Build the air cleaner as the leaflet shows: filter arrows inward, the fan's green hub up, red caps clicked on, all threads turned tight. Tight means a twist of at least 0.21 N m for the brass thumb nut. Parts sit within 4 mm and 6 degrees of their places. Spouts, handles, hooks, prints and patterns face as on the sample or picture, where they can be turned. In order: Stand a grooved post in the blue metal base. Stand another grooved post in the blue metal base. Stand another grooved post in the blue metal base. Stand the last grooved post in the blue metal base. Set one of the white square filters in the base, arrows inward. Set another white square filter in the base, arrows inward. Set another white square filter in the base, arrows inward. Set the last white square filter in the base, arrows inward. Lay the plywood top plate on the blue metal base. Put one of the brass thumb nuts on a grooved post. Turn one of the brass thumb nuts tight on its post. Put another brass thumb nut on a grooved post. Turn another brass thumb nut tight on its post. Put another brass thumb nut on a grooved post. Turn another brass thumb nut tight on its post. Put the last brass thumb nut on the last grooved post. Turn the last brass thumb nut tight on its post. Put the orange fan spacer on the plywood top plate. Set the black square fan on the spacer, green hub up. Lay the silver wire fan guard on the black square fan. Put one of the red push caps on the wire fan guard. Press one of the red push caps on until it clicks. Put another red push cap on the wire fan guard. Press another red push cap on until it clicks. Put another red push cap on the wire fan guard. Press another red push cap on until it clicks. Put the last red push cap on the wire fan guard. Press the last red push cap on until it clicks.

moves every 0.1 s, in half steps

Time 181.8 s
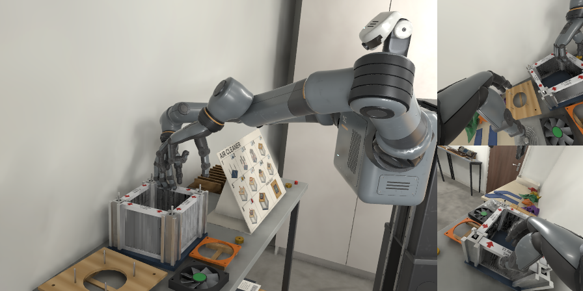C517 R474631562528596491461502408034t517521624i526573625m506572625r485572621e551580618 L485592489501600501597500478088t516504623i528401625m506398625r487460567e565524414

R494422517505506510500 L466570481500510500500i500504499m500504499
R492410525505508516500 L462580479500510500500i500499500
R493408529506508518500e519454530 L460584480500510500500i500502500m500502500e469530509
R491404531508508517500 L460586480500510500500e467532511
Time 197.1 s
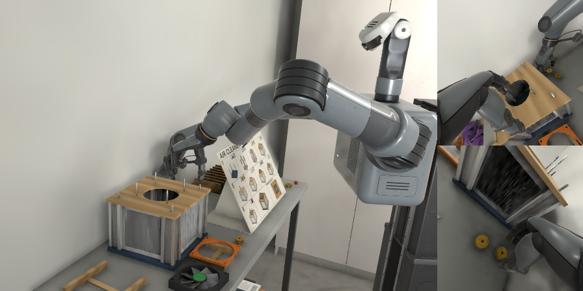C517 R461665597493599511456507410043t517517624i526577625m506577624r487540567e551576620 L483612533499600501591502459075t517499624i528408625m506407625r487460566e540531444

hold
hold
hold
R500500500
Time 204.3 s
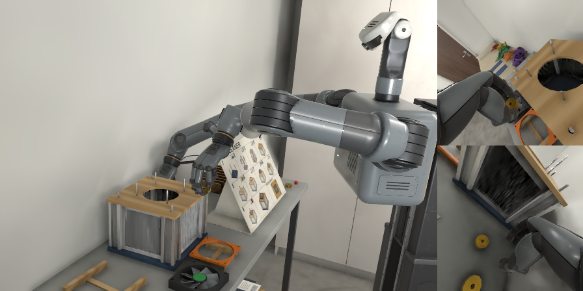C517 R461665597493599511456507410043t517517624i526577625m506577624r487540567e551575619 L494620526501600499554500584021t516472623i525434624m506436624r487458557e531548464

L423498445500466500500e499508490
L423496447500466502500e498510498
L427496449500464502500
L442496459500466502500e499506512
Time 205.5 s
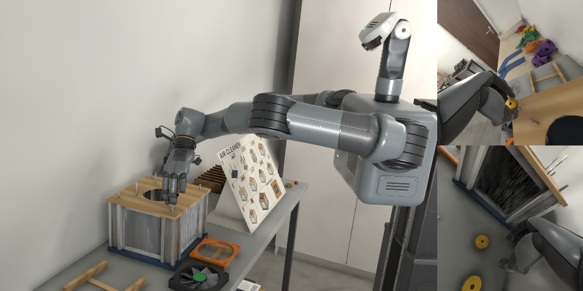C517 R461665597493599511456507410043t517517624i526577625m506577624r487540567e551575620 L475622513500600500515500599021t517472623i525434625m506436624r486457557e531550468

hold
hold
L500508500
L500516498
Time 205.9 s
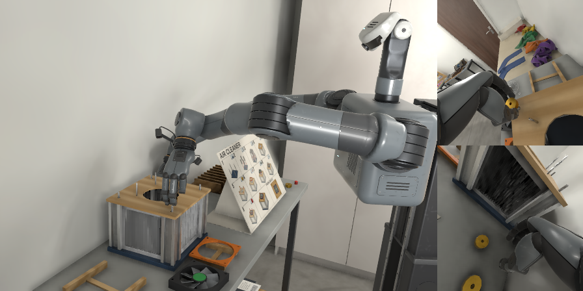C517 R461665597493599511456507410043t517517624i526577625m506577624r487540567e551575620 L475623513500600500515500599021t517472623i525434625m506436624r486457557e531551468

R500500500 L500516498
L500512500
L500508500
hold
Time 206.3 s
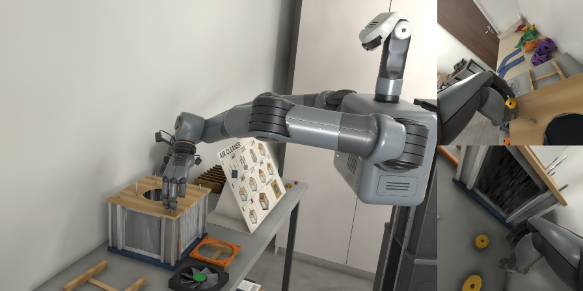C517 R461665597493599511456507410043t517517624i526577625m506577624r487540567e551575620 L475625513500600500515500599021t517472623i525434625m506436624r486457557e531552468

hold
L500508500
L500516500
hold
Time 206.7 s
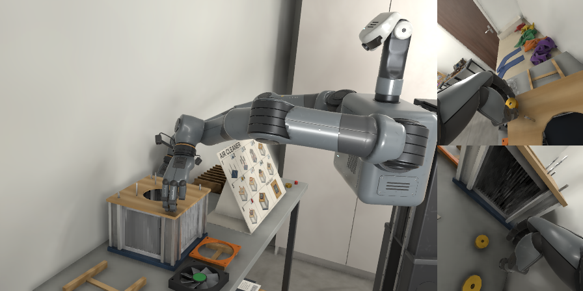C517 R461665597493599511456507410043t517517624i526577625m506577624r487540567e551575619 L475627513500600500515500599021t517472623i525434624m506436624r486457557e531553468

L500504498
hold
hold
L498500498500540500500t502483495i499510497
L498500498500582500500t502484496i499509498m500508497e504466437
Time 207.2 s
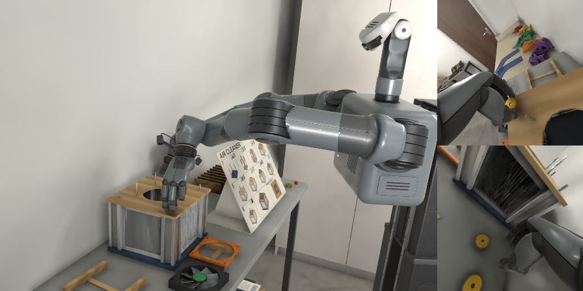C517 R461665597493599511456507410043t517517624i526577625m506577624r487540567e551575619 L475627513500600499526501596021t517472623i525435624m506436624r486457557e531553466

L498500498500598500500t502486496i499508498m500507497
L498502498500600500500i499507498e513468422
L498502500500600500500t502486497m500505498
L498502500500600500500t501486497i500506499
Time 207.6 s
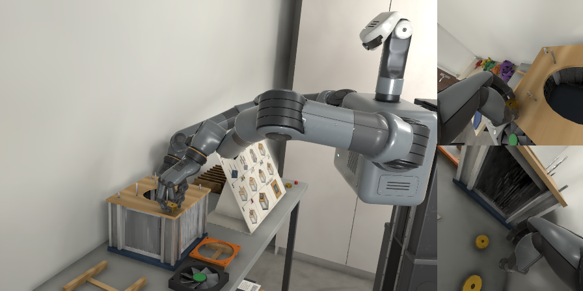C517 R461665597493599511456507410043t517517624i526577625m506577624r487540567e551575619 L475628513500600499584500554021t517474623i525435624m506437624r486457557e533546450

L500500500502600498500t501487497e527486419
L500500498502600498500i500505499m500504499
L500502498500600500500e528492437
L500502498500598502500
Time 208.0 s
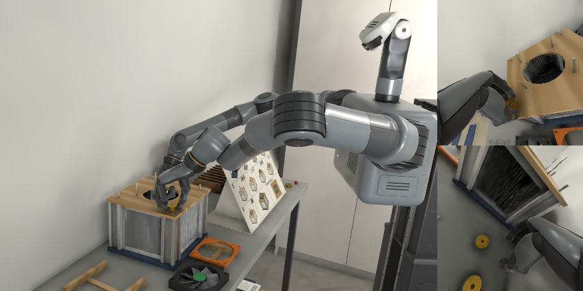C517 R461665597493599511456507410043t517517624i526577625m506577624r487540567e551575619 L475628513501600499598499483021t518474624i525435625m506437624r486457557e539544434

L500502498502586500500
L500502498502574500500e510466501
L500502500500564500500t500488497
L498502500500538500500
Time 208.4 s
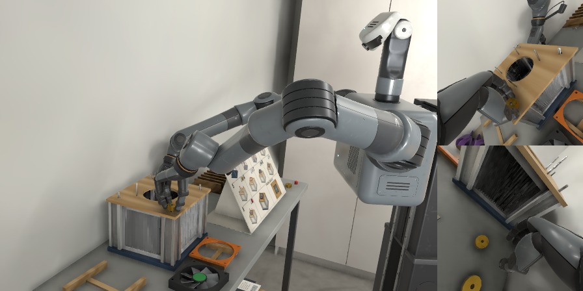C517 R461665597493599511456507410043t517517624i526577625m506577624r487540567e551575619 L475628513500600499573499432021t518473623i525434625m506436624r486457557e541537433

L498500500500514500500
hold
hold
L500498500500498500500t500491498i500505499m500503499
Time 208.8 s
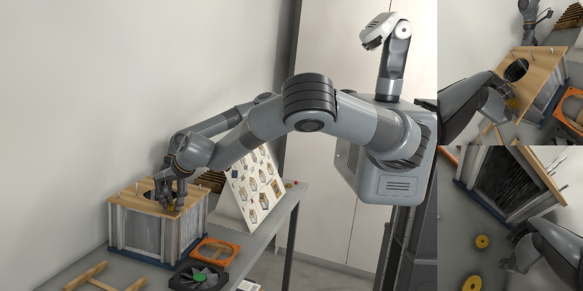C517 R461665597493599511456507410043t517517624i526577625m506577624r487540567e551575619 L475628513500600500569499428021t518473623i525434625m506436624r486457557e541536434

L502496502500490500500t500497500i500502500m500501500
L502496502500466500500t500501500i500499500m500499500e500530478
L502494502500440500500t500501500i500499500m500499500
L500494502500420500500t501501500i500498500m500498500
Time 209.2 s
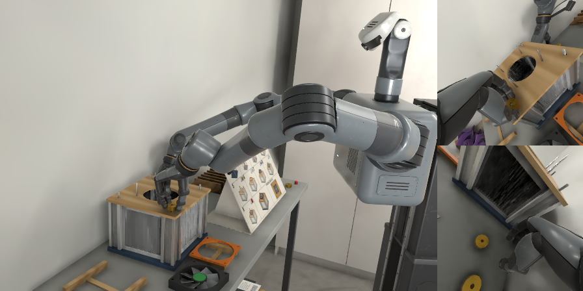C517 R461665597493599511456507410043t517517624i526577625m506577624r487540567e551575619 L475627513501600499585499447025t517475624i525433625m506435625r486457557e541541431

L498494502500408500500t501502500i500497500m500498500
L498496504500402502500t501505500i501495500m500494500r500501502e475506551
L498500504500400502500t500504500r500501505
L498500502500398500500t499502500r500501505e471508579
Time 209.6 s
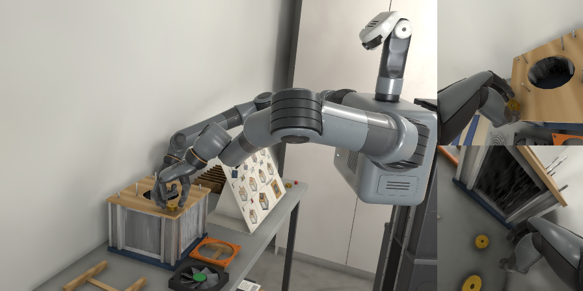C517 R461665597493599511456507410043t517517624i526577625m506577624r487540567e551575619 L475626513500600500599500516033t518479624i526429625m506430625r487458558e536544440

L498502500500398498500r500501505
L498500500498400498500r500501505e478516588
L502502500498400498500r500501504
L502504500498400500500r500501503e490518589
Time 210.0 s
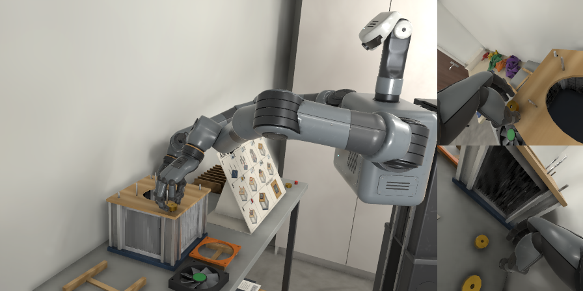C517 R461665597493599511456507410043t517517624i526577625m506577624r487540567e551575619 L474626513500600500561500579035t517479624i526428625m506428625r487459565e532548457

L502506500500398498500
L500504498500398498500e499536580
L502506496498400498500e507524592
L502502500498424498500e512510581
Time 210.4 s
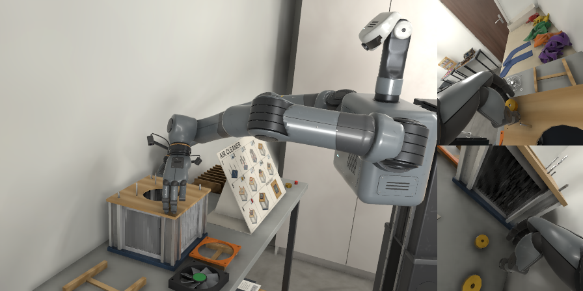C517 R461665597493599511456507410043t517517624i526577625m506577624r487540567e551575619 L474627512501600500489500599035t517479624i526428625m506428625r487460566e532553476

L502498504500464500500
hold
hold
hold
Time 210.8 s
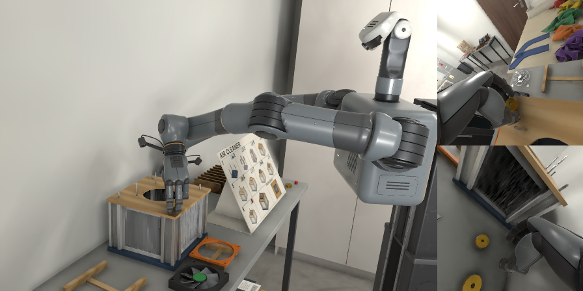C517 R461665597493599511456507410043t517517624i526577625m506577624r487540567e551575619 L475627513501600500473500596035t517479624i526428625m506428625r487460566e533554481

L498500498
Lt500496500i500504500m500504500
Lt500494500i499506500m500506500
L500500500500502500500t500494500i499506500e503490508
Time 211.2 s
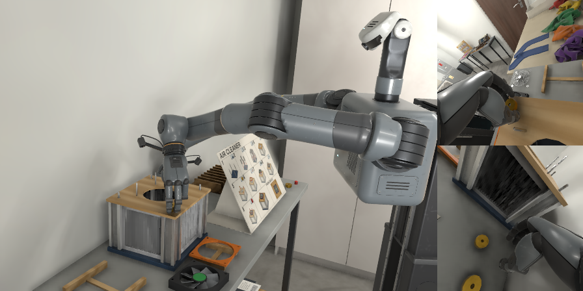C517 R461665597493599511456507410043t517517624i526577625m506577624r487540567e551575619 L474627513501600500473500596029t517476624i526431625m506431625r487460566e533554481

Lt500495500i499507500m500506500e505486510
Lt500500499i499507499m500501499
L500498500500502500500i499507499
L500500502500510500500t500494499i500503499m500504498
